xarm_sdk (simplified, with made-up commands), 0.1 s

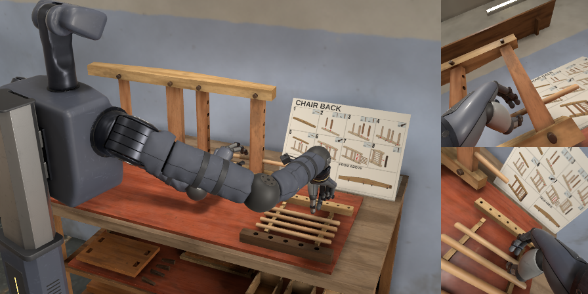R 622 -411 67, -16 -4 -99, 95 27 -16, 22, tips 15 29 124, 24 65 125, 6 65 125, -10 41 66, -22 39 59. L 663 -93 125, 94 -6 -33, -33 -9 -94, 21, tips 15 -29 124, 24 -64 125, 6 -65 125, -10 -40 66, -22 -39 60. Base. Camera -703 -1148 1000, 69 58 -43, 64 -77 -1
right.set_servo_cartesian([622.4, -411.5, 67.4, -170.6, -0.2, 105.6])
right.set_gripper_position(192)
right.move_thumb(14.8, 28.6, 124.1)
right.move_index(23.8, 65.2, 125.3)
right.move_middle(6.4, 65.3, 125.2)
right.move_ring(-9.7, 40.5, 65.5)
right.move_little(-21.7, 38.9, 59.4)
left.set_servo_cartesian([663.1, -92.6, 125.0, -109.4, -6.0, -91.6])
left.set_gripper_position(182)
left.move_thumb(15.1, -29.2, 124.1)
left.move_index(23.9, -64.4, 125.4)
left.move_middle(5.9, -65.1, 125.2)
left.move_ring(-9.8, -39.9, 66.2)
left.move_little(-21.5, -39.4, 59.6)
base.move(0.0, 0.0, 0.0)

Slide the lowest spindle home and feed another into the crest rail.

right.set_servo_cartesian([625.4, -411.6, 54.4, -170.4, -0.2, 105.6])
right.set_gripper_position(189)
right.move_thumb(14.9, 28.4, 124.2)
right.move_index(23.9, 64.8, 125.3)
right.move_middle(6.3, 65.4, 125.2)
right.move_ring(-9.7, 40.6, 65.7)
right.move_little(-21.5, 38.9, 59.4)
left.set_servo_cartesian([663.0, -92.4, 125.2, -109.4, -6.0, -91.6])
left.move_thumb(14.7, -28.2, 124.6)
left.move_middle(6.0, -65.4, 125.4)
left.move_ring(-10.0, -39.4, 66.7)
left.move_little(-21.4, -39.4, 59.6)
